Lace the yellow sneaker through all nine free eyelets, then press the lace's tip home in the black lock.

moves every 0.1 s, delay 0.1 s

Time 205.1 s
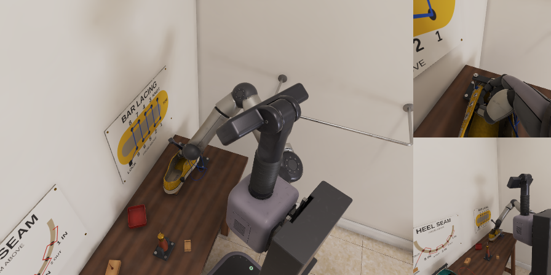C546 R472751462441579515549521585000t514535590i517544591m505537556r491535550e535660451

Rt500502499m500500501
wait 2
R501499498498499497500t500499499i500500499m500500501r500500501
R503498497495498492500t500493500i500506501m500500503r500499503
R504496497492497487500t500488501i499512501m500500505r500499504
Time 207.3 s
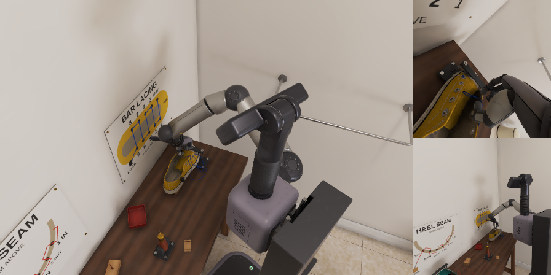C546 R478742456507599485553509584009t515524590i515555592m505537562r492533555e527658446

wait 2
R501503502498500497500
R501507505495500493500
R502512508492499487500
R502515510490499484500
R502516509490499485500
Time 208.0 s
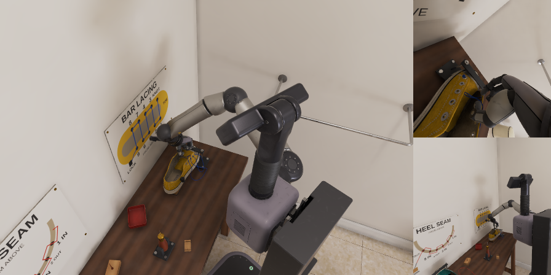C546 R479745458517596479554509584009t515524590i515555592m505537562r492533555e524664446

R503515506492499488500
R504513501
R504512498498500496500
R504510496
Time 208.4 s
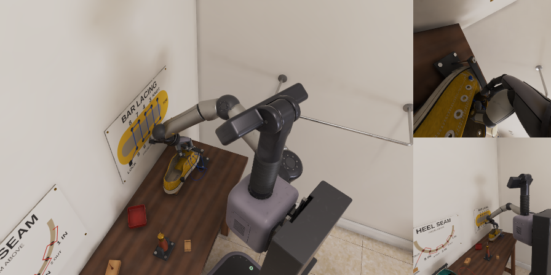C546 R481750460530591471554509584009t515524590i515555592m505537562r492533555e520670446

R503508496
R502505497
hold
hold
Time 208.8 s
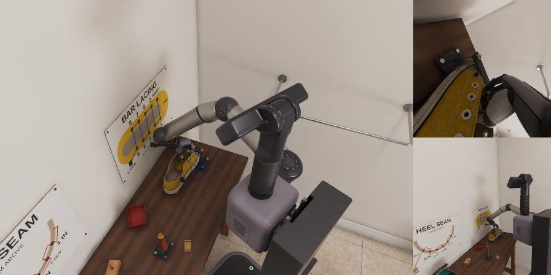C546 R481753459531590470554509583009t515524590i515555592m505537562r492533555e520671446

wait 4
Rt500504500i501495500
hold
Ri501495500
Rt500502500i500495500
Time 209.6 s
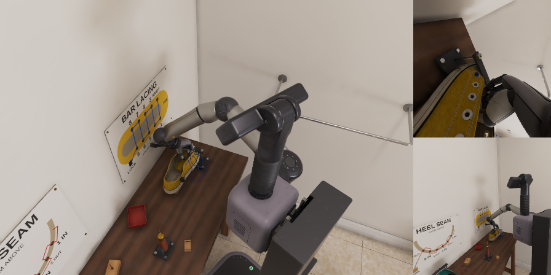C546 R481753459531590470554509583004t515527590i516551592m505537562r492533555e520671446

Ri500495500
Rt500497500i500495500
Ri501495499
Rt500503499i501496498
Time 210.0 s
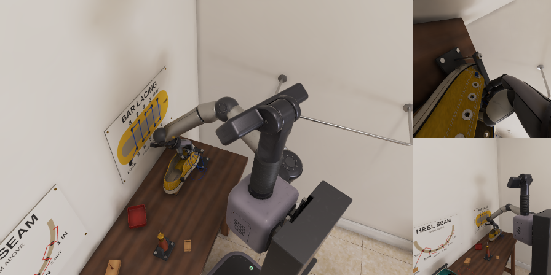C546 R481753459531590470554509583001t515527590i516545592m505537562r492533555e520671446

Rt500503500i501497499
Rt500504500i500496499
Rt500504501
Rt500505500i500497499
